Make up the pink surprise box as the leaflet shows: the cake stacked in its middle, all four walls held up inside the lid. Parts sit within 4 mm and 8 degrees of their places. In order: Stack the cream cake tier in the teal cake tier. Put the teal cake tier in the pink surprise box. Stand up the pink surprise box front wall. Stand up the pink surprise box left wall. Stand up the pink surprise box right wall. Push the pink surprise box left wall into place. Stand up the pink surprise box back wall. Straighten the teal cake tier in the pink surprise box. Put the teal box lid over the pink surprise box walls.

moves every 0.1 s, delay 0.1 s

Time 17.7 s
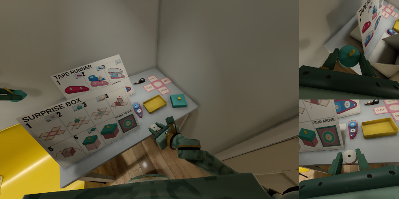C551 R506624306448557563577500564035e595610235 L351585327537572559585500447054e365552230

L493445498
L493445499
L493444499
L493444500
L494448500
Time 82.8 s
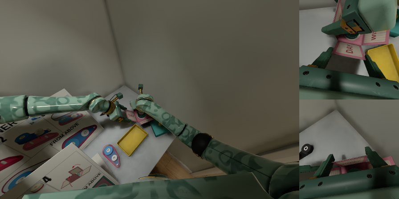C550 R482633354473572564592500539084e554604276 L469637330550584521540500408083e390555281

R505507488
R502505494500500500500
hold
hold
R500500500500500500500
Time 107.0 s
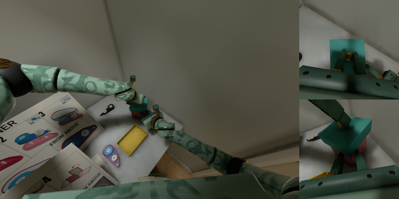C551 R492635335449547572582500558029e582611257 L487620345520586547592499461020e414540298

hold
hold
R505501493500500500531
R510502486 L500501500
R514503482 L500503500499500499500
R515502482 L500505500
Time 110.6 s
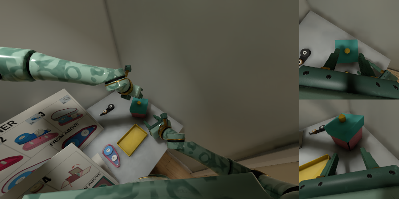C551 R501636324449547572581500558060e591610247 L485604341521587545592498461050e409528295

done
